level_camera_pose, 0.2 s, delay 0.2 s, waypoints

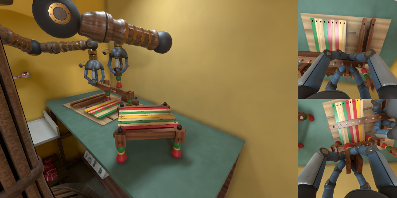R -216 217 1091, 0 100 2, 2 -2 100, 32, tips 0 -20 171, 34 -9 176, -5 32 176, -15 -4 171. L -405 309 1095, -1 100 0, -97 -1 -22, 24, tips 0 23 176, 20 5 175, -5 -21 176, -20 -7 175. Base. Camera 517, 1 37 93, 100 -3 0
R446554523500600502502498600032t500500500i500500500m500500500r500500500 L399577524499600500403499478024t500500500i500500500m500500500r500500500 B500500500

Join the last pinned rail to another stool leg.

R457556495500600500487500599017t500501500i461519473m520463475r499511501 L399577524500600499402500478008t498476485i470475477m518533476r530527477
